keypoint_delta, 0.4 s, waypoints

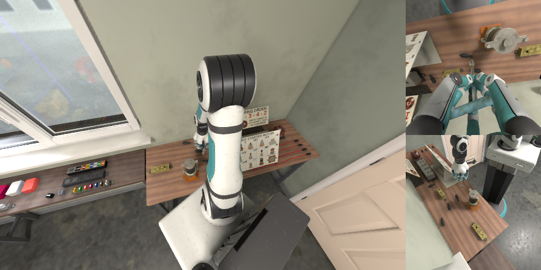R -3 712 510, -1 100 7, -66 -6 75, 2, tips 0 -9 146, 9 0 146, 4 8 146, -6 7 146, -8 -3 146. Base. Camera 1008, 0 76 64, 100 0 0

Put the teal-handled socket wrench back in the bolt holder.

R555546574525499495480501496t500516489i476508482m482472473r519474474l525513479 B500500500
